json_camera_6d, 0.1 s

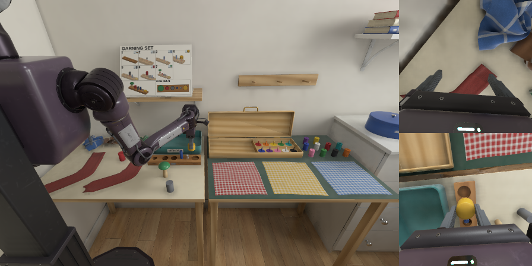R -45 67 1052, 2 88 47, -3 47 -88, 42. L -734 84 1126, 2 88 48, 75 -33 57, 110. Base. Camera 1482, -2 -88 -48
{"right": {"position": [-0.045, 0.067, 1.052], "rotation": [0.999, -0.002, -0.032, -0.028, 0.474, -0.880], "gripper": 0.042}, "left": {"position": [-0.734, 0.084, 1.126], "rotation": [-0.656, -0.349, 0.670, 0.755, -0.329, 0.567], "gripper": 0.110}, "base": [0.000, 0.000, 0.000]}

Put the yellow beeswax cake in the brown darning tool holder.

{"right": {"position": [-0.030, 0.087, 1.066], "rotation": [0.999, -0.006, -0.034, -0.027, 0.477, -0.879], "gripper": 0.038}, "left": {"position": [-0.734, 0.084, 1.126], "rotation": [-0.656, -0.348, 0.670, 0.755, -0.330, 0.567], "gripper": 0.110}, "base": [0.000, 0.000, 0.000]}
